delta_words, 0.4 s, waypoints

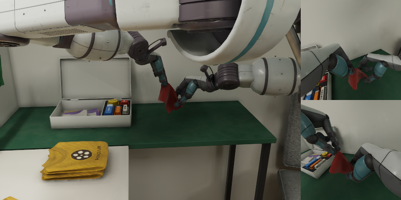R 107 430 1155, -66 75 -1, -17 -13 98, 14, tips 21 34 154, 23 82 155, 9 54 93. L 53 342 1152, 40 91 11, -3 13 -99, 0, tips 21 -48 154, 25 -66 155, 9 -54 84. Base. Camera 519, 0 35 94, 100 1 0

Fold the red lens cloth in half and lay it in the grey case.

R right 2 down 1 away 3 tipaway 0 close 12t500509500i501492500m500500500 L right 0 ccw 1 open 1t500493498i501508498m500500500 B499500500
